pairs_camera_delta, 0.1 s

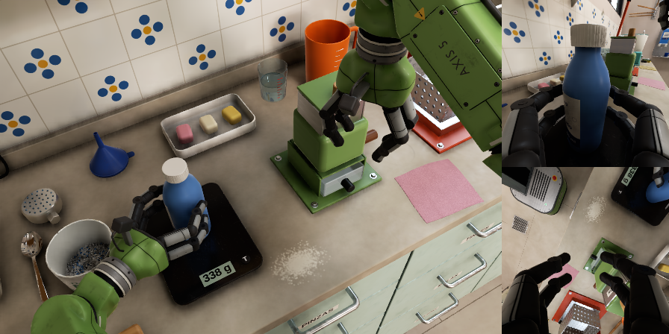R 164 -42 622, 6 65 75, -84 -38 40, 44, tips 18 -30 146, 18 30 146, -18 30 147, -18 -30 146. L -118 66 737, 52 -60 61, 86 35 -38, 59, tips 18 38 147, 18 -37 147, -18 -36 146, -18 38 146. Camera 694, -7 -65 -75

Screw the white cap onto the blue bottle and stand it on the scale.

R: position x=+0 y=+0 z=+0 grip=+1 thumb thumb_x=+0 thumb_y=+0 thumb_z=+0 index index_x=+0 index_y=+0 index_z=+0 middle middle_x=+0 middle_y=-1 middle_z=+0 ring ring_x=+0 ring_y=+0 ring_z=+0 | L: position x=+0 y=+0 z=+0 rotation rx=-0.1 ry=+0.0 rz=+0.0 grip=+1 thumb thumb_x=+0 thumb_y=+1 thumb_z=+0 index index_x=+0 index_y=-1 index_z=+0 middle middle_x=+0 middle_y=-1 middle_z=+0 ring ring_x=+0 ring_y=+1 ring_z=+0
